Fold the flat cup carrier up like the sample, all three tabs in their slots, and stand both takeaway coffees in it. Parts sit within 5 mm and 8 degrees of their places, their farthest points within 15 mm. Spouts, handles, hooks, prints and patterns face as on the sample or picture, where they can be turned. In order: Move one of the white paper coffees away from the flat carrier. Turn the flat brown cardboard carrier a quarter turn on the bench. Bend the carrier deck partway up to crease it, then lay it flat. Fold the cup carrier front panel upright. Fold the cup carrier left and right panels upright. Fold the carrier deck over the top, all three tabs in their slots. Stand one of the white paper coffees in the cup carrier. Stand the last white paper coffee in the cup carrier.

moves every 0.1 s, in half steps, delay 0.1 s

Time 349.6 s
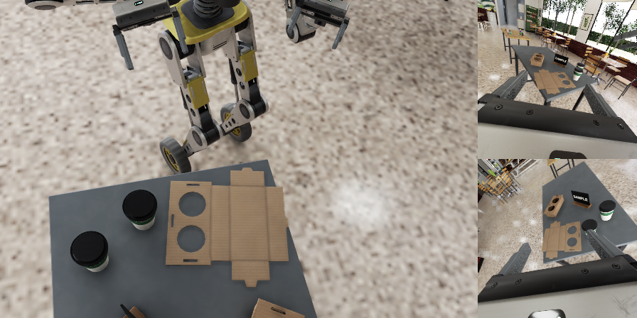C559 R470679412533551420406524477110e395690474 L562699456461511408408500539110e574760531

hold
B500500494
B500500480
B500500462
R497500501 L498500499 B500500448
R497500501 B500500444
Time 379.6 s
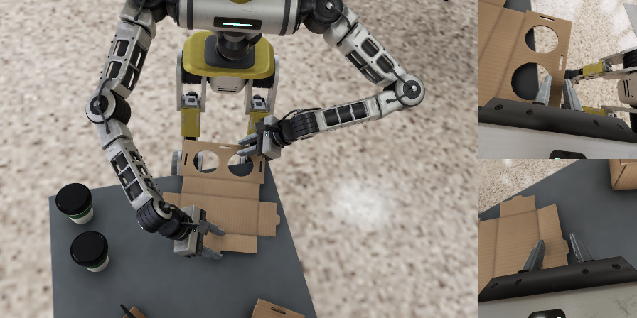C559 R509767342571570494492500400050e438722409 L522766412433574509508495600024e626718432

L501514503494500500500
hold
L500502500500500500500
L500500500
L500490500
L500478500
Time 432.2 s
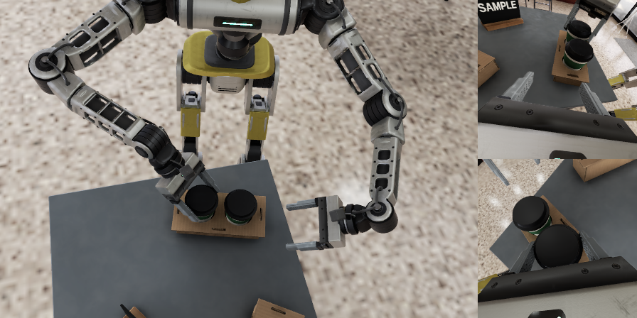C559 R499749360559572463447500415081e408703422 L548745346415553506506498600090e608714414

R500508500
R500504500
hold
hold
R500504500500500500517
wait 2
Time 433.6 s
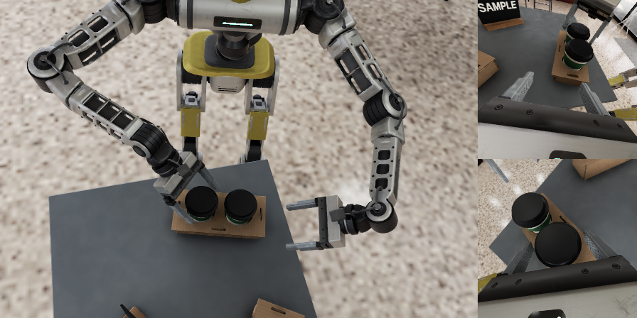C559 R497748361559572463447500415098e407704423 L548745346415553506506498600090e608714414

R464454522
R463450524
R463440524
R460434525
R461430523
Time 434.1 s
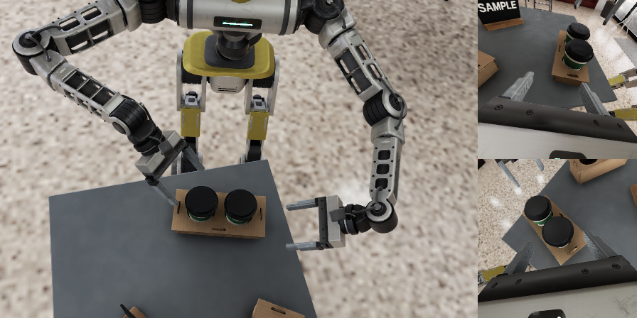C559 R487734368559571463447500415098e399698431 L548745346415553506506498600090e608714414

R466432521
R476446516
R484464510
R492484504
R497496501
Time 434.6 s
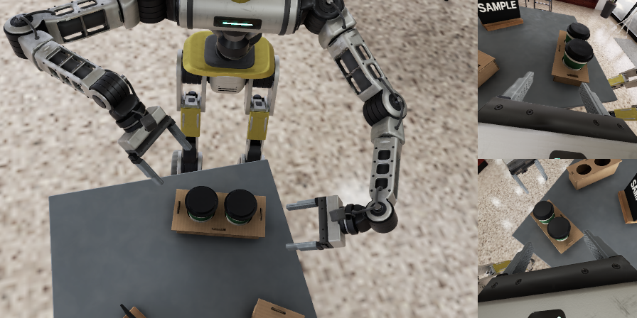C559 R480720372559571463447500415098e394693438 L548745346415553506506498600090e608714414

hold
hold
hold
hold
hold
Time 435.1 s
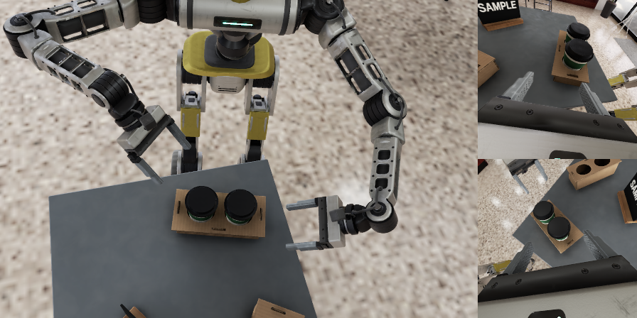C559 R480720372559572463447500415098e394693439 L548745346415553506506498600090e608714414

hold
hold
hold
hold
hold
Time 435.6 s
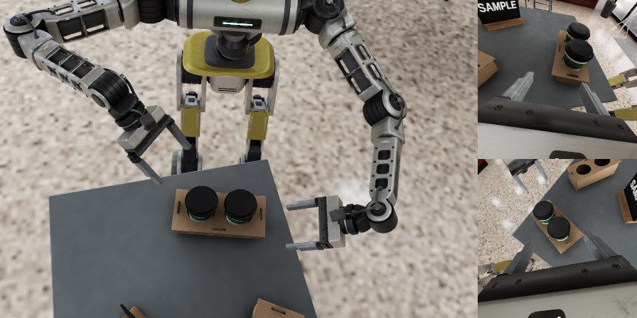C559 R480720372559572463447500415098e394693439 L548745346415553506506498600090e608714414

done
